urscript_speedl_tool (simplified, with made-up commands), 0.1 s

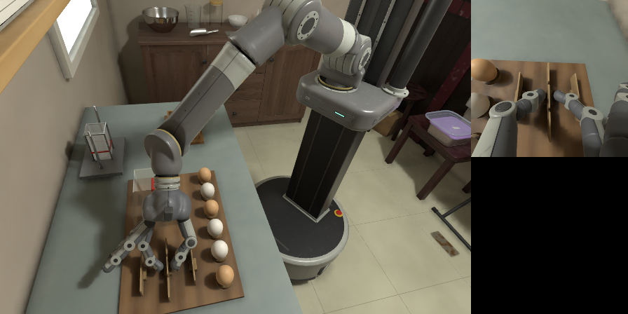R -117 631 311, 5 76 -65, -98 -8 -16, 15, tips 0 -20 176, 30 124 158, 0 18 178, -30 124 158. Base. Camera 676, 5 67 74, 100 -7 0

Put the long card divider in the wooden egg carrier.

speedl(in_tool([-0.011, 0.002, 0.009, 0.00, 0.00, 0.00]), a=5)
rq_move(245)
set_thumb([0.000, 0.000, 0.000])
set_index([0.000, 0.000, 0.000])
set_middle([0.000, -0.013, 0.001])
set_ring([0.000, 0.000, 0.000])
set_base([0.000, 0.000, 0.00])
